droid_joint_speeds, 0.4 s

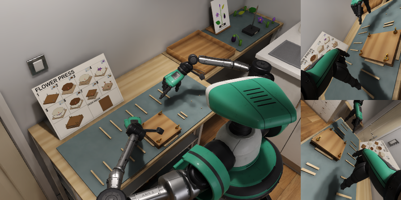R joints 83 59 -76 99 115 -57 -59, 519 -146 133, 20 14 -97, 6 99 15, 72, tips 15 -12 123, 15 105 124, 6 44 74, -10 40 66, -22 39 60. L joints 115 75 -113 135 62 -43 32, 445 153 128, 19 -3 -98, -77 62 -16, 72, tips 15 12 123, 15 -105 124, 6 -43 74, -10 -40 66, -22 -39 60. Torso joints 254. Base. Camera -199 653 1173, 52 -48 -71, -68 -73 0

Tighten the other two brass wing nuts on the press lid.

[-0.03, 0.36, -0.01, 0.36, -0.36, 0.49, 0.70, 0.25, 0.000, 0.000, 0.000, 0.000, 0.000, 0.000, 0.000, 0.000, 0.000, 0.000, 0.000, 0.000, 0.000, 0.000, 0.000, -0.02, 0.13, 0.04, -0.05, -0.19, 0.03, 0.12, 0.26, 0.000, 0.000, 0.000, 0.000, 0.000, 0.000, 0.000, 0.000, 0.000, 0.000, 0.000, 0.000, 0.000, 0.000, 0.000, -0.001, 0.000, 0.000, 0.000]
